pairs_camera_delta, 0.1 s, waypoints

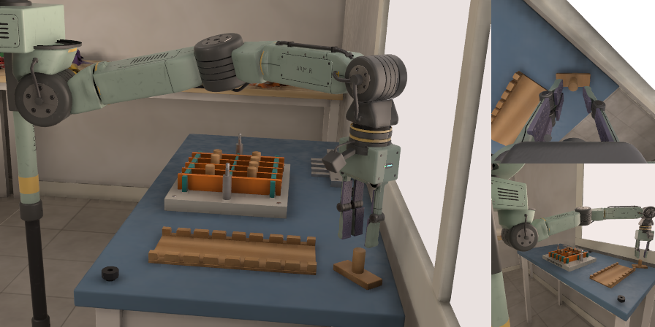R 185 107 1001, -3 96 29, 55 26 -79, 35. Base. Camera 468, 4 -96 -29

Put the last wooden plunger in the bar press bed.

position x=-1 y=+21 z=+6 rotation rx=+0.0 ry=+0.0 rz=+0.1 | base forward=+0 left=+0 turn_left=+0.0
